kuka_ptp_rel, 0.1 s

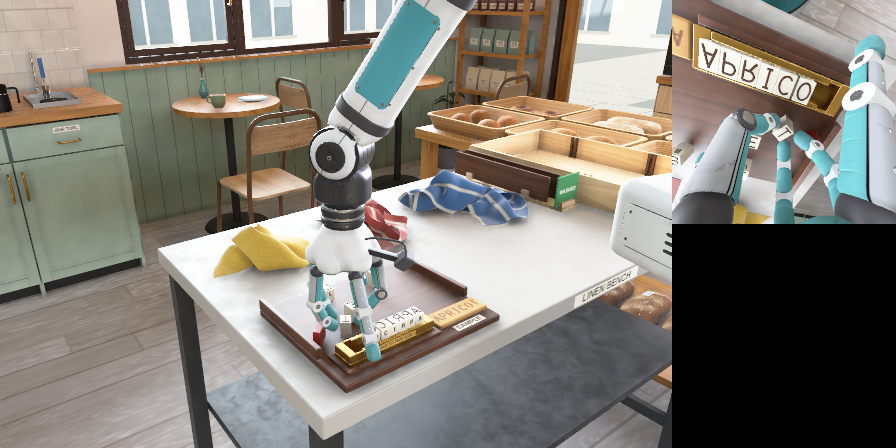R joints -47 50 97 0 33 -25, 434 405 44, 0 0 -100, 31 95 0, 26, tips 0 -21 147, 106 -35 135, 12 17 147, -12 17 147, -101 -33 139. Torso joints 794. Base. Camera -239 643 489, 87 -30 -39, -33 -94 -2

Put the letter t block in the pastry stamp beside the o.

PTP_REL {A1 0.01, A2 -0.98, A3 0.29, A4 -0.01, A5 0.76, A6 -0.50}
GRIP(27.5)
SET_index({index_x 1.0, index_y -0.2, index_z -1.3})
SET_little({little_x -1.6, little_y -0.7, little_z -1.2})
